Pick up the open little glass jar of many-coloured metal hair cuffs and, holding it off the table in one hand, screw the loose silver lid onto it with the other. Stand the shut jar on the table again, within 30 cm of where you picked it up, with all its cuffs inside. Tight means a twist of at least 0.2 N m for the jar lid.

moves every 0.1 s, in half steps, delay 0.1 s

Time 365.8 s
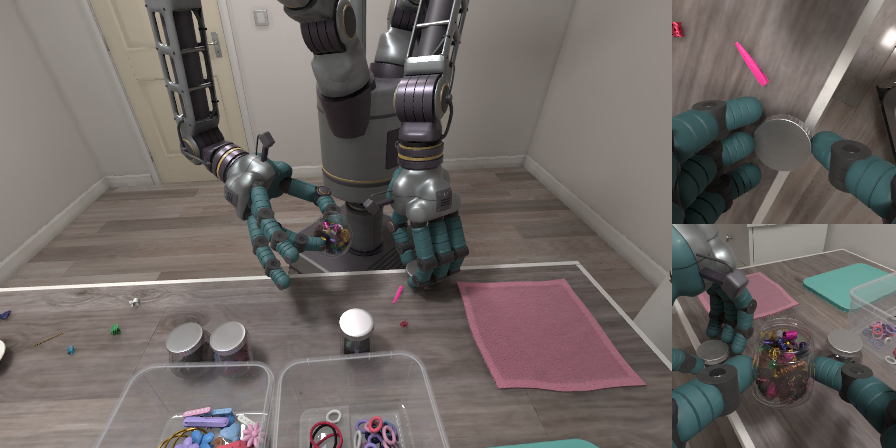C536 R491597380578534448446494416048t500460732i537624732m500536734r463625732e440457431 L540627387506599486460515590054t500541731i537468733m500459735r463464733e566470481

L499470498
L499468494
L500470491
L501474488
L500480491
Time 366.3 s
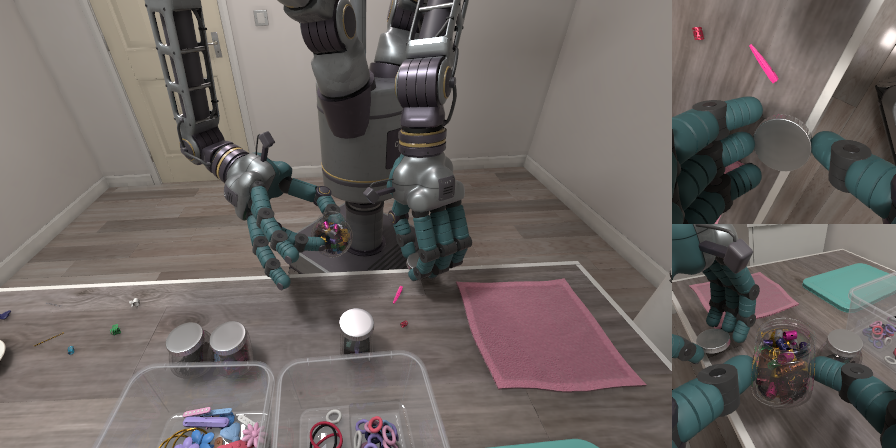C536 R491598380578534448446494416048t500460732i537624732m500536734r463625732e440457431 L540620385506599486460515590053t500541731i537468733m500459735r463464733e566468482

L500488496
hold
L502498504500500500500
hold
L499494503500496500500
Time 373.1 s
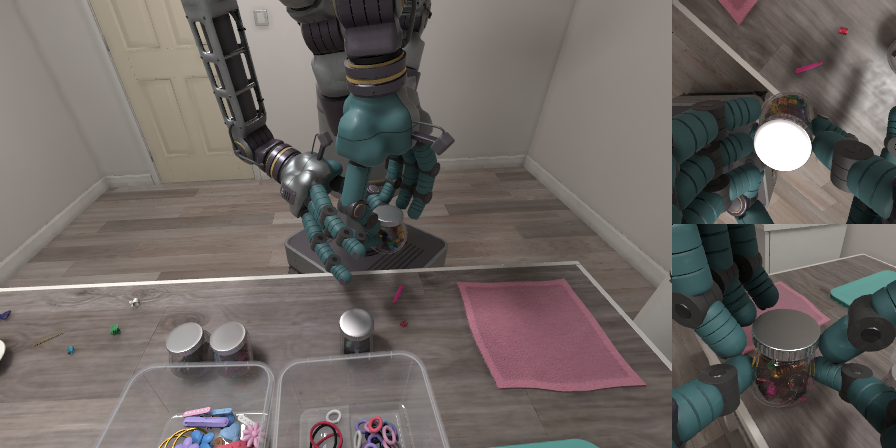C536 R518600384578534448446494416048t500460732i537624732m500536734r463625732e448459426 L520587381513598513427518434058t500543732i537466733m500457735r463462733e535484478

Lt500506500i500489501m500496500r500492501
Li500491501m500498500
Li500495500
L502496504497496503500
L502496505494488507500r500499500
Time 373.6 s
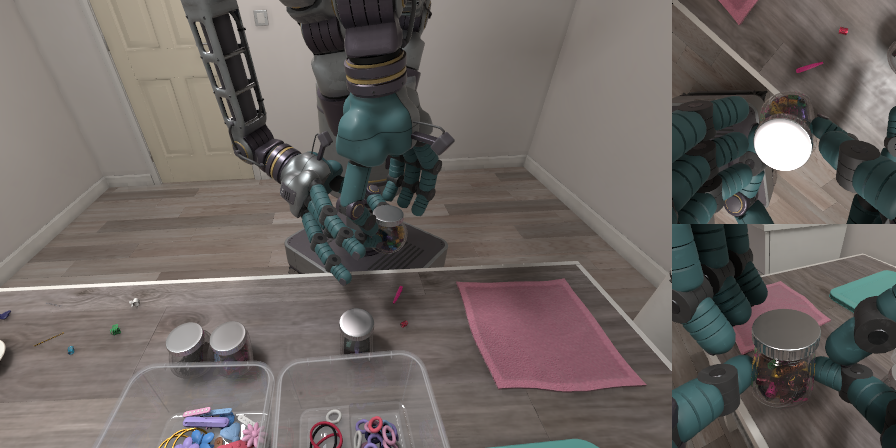C536 R518600384578534448446494416048t500460732i537624732m500536734r463625732e448459426 L520587381512598513427518434068t500549732i537454734m500453735r463454734e535483479

L505494506489482509500i500499500
L508494507486480513500
L506492508484480514500
L506494508487482510500
L503494507493488508500
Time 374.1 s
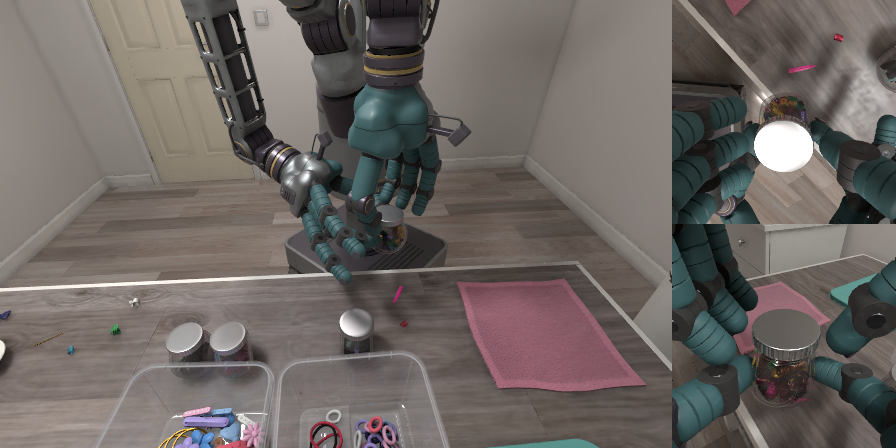C536 R518600384578534448446494416048t500460732i537624732m500536734r463625732e448459426 L521587382501600503438503421068t500549732i537453734m500453735r463454734e542465485

L502494504497494503500
L503494501498498501500
hold
hold
Lt500497500i500502500m500503500r500502500
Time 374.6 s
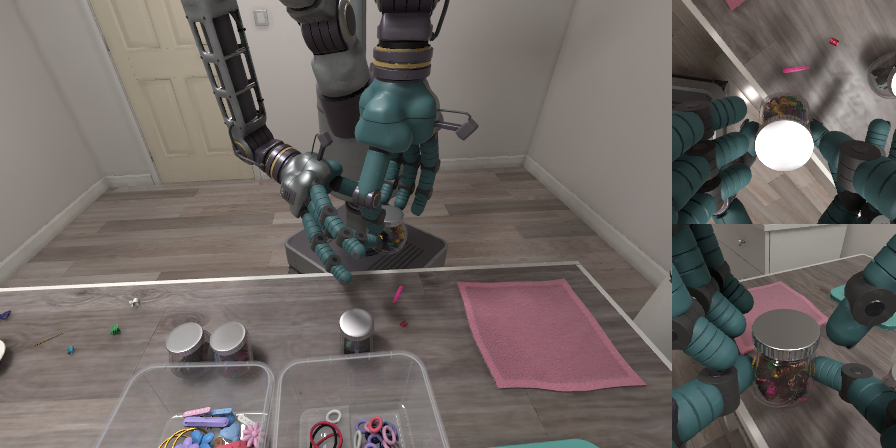C536 R518600384578534448446494416048t500460732i537624732m500536734r463625732e448459426 L522587382498600501442499419068t500549732i537453734m500453735r463454734e543463486

Lt500495500i500504500m500505500r500505500
Lm500505500
Lt500495500i500504500m500505500r500504500
L500496504t500495500i500504500m500505500r500504500
Lt500495500i500504500m500505500r500504500
Lt500501500i500504500m500505500r500504500
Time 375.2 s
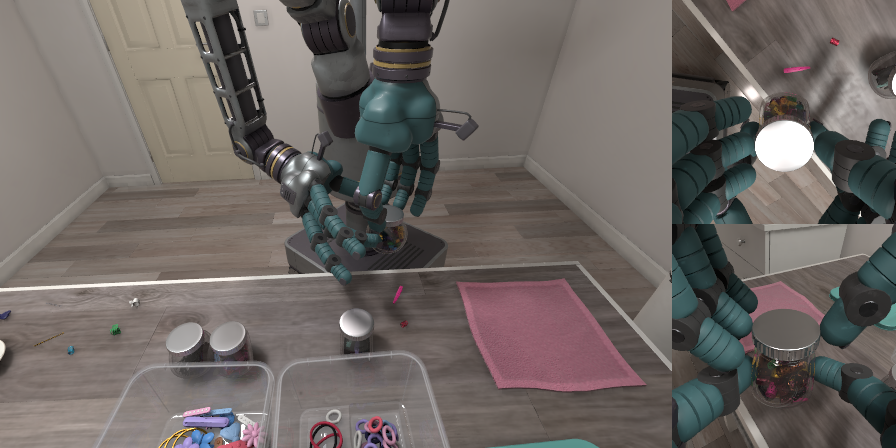C536 R518600384578534448446494416048t500460732i537624732m500536734r463625732e448459426 L522587382498600501442500419056t500543732i537459734m500459735r463460734e543463486

Lt500501500i500504501m500500499r500504501
Li500504501r500504501
Li500504500r500505500
Li500506500r500506500
Li500506500r500506500
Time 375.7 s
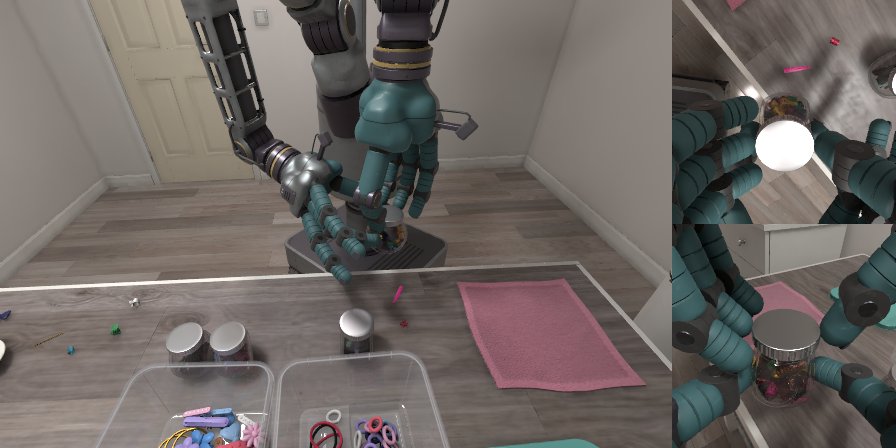C536 R518600384578534448446494416048t500460732i537624732m500536734r463625732e448459426 L522587382498600501442500419057t500545732i537465735m500459734r463467735e543463486

Li500505500m500499501r500506500
Li500506500r500506500
Li500506500r500506500
Li500505500r500506500
Li500506500r500506500
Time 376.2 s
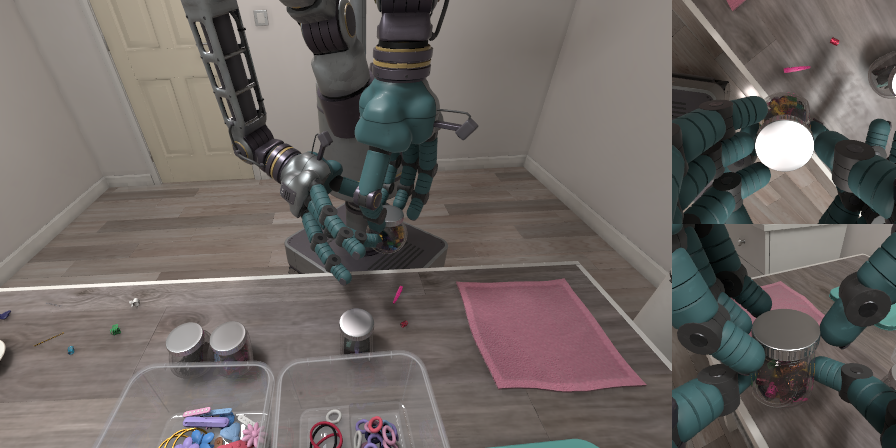C536 R518600384578534448446494416048t500460732i537624732m500536734r463625732e448459426 L522587382498600501442500419058t500544732i537474735m500458735r463476735e543463486

Li500506500r500506500
Li500505500r500506500
Li500506500r500501500
Li500506500
Li500506500
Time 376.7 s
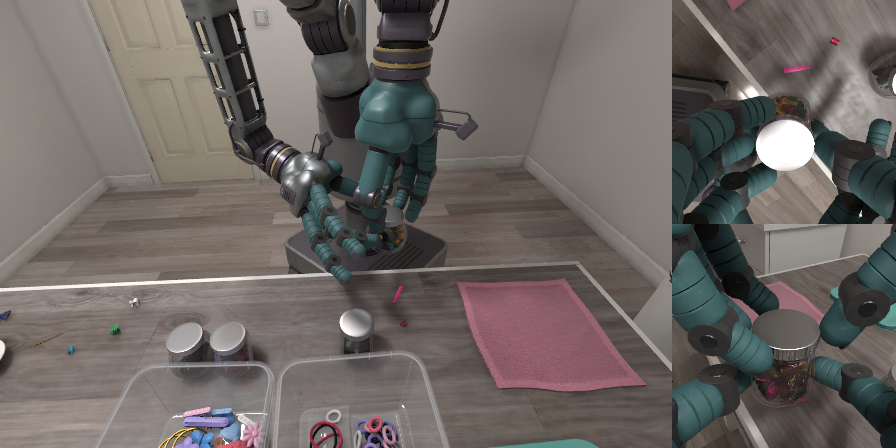C536 R518600384578534448446494416048t500460732i537624732m500536734r463625732e448459426 L522587382498600501442500419058t500545732i537482735m500458735r463480735e543463486

Li500506500
Li500501500
Lt500490498i500504498m500506499r500506498
Lt500480494i500508495m500511497r500511495
Lt500473491i500513494m500515496r500515494
Lt500480494i500509496m500511497r500512496
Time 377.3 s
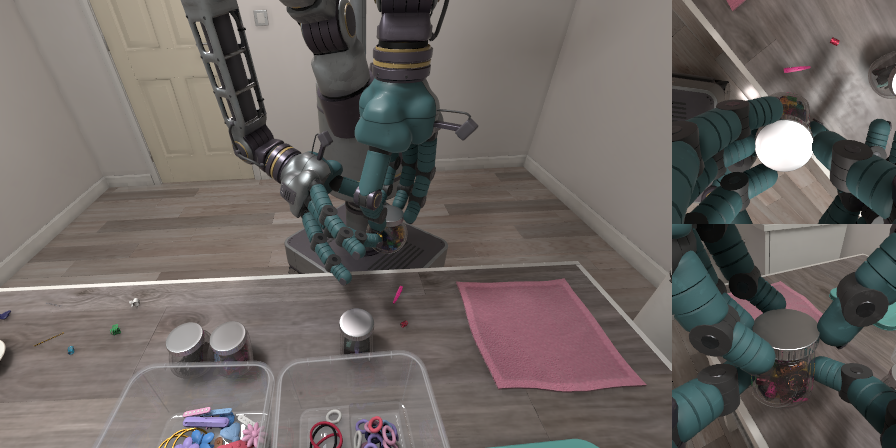C536 R518600385578534448446493416048t500460732i537624732m500536734r463625732e448458426 L522587382498600501442500419052t500541731i537488733m500460735r463483734e543463486

Rt500526491m500461484 Lt500483495i500506498r500509497
Li500505499
hold
hold
hold
L500496504500524500500
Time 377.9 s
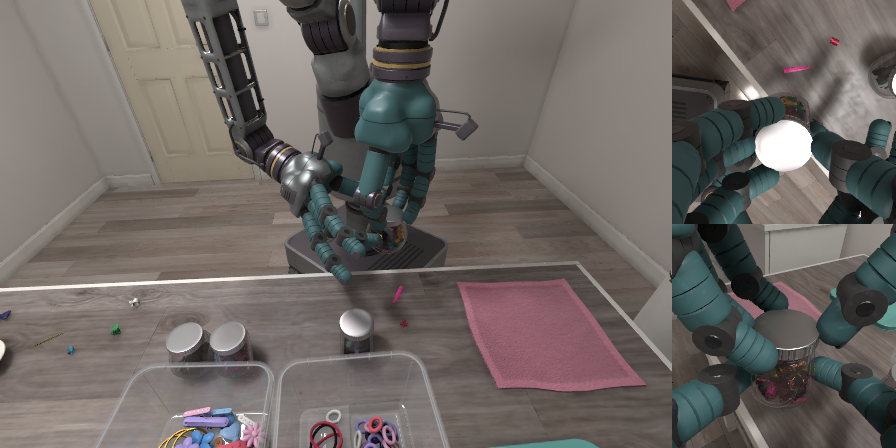C536 R518600385578534448446493416048t500460732i537624732m500536734r463625732e448459426 L522587382498600501442500419052t500541731i537489734m500460735r463483734e543463486

L500496504498550501500
L502496504498576501500t500480495i500507498m500512497r500510497
L502496504498594501500t500477493i500509496m500515496r500512496
L502496504498604501500t500475492e538518487
L502496504498604501500r500512495
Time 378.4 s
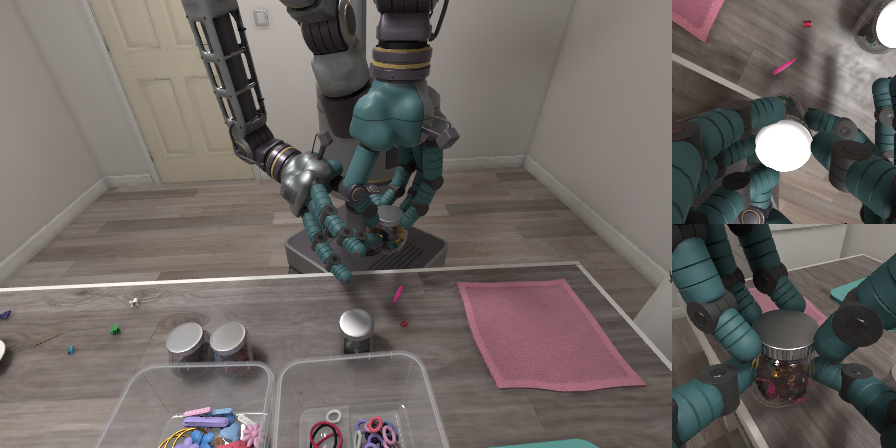C536 R518600385578534448446493416048t500460732i537624732m500536734r463625732e448459426 L522587382499600501405499469052t500541731i537489734m500461735r463483734e549463485

R499494503 L502496504498604501500m500515496
L502494504498604501500
L502494504498604501500
L503496503498604501500
L503496503498604501500
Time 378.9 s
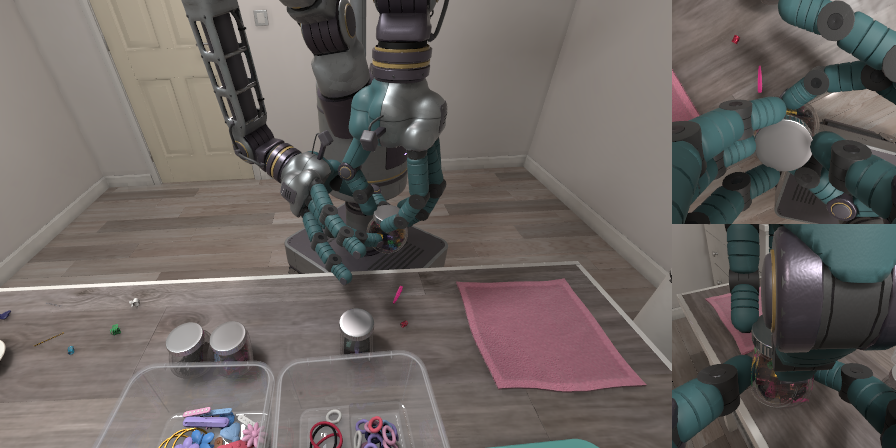C536 R518600385578534448446493416048t500460732i537624732m500536734r463625732e448458427 L521587382498600500423498564052t500541731i537489733m500461735r463483734e558465483

L503496503498604501500
R497494503 L502496504498604501500
L502494504497604499500e526526486
L503494503497602499500
L503496503497600499500
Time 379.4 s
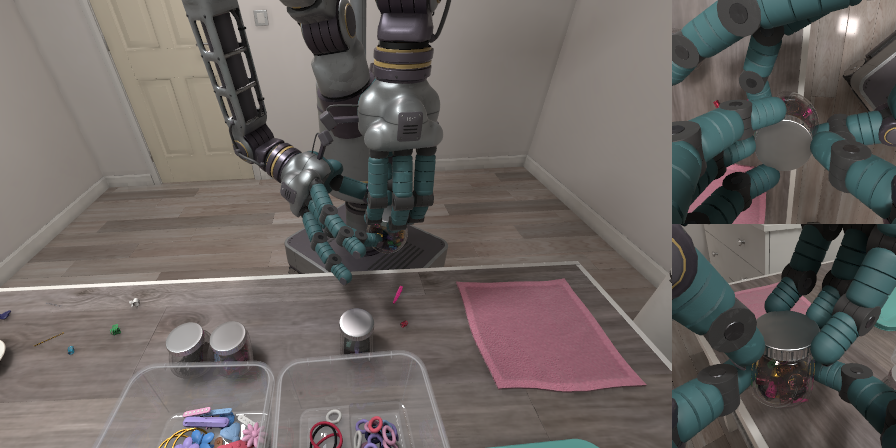C536 R518599384578534448446494416048t500460732i537624732m500536734r463625732e448458427 L521587382498600501512500599052t500540731i537489733m500461735r463483734e566469481

L505496502497598499500
L503496503497598499500i500507497m500516495
L503496503497598499500
L503496501497598499500
L503496501497598499500e518538485
